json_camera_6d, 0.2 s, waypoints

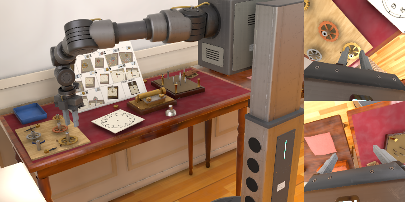R 456 -299 1941, 5 92 39, -83 25 -49, 110. L -328 90 1509, 5 92 39, 89 14 -43, 33. Base. Camera 738, -5 -92 -39
{"right": {"position": [0.456, -0.299, 1.941], "rotation": [0.549, 0.303, -0.779, -0.834, 0.255, -0.489], "gripper": 0.110}, "left": {"position": [-0.328, 0.090, 1.509], "rotation": [0.448, -0.374, 0.812, 0.892, 0.135, -0.430], "gripper": 0.033}, "base": [0.000, 0.000, 0.000]}

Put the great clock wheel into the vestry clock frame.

{"right": {"position": [0.456, -0.299, 1.941], "rotation": [0.549, 0.303, -0.779, -0.834, 0.255, -0.489], "gripper": 0.110}, "left": {"position": [-0.330, 0.089, 1.506], "rotation": [0.449, -0.374, 0.812, 0.892, 0.136, -0.431], "gripper": 0.033}, "base": [0.000, 0.000, -0.001]}
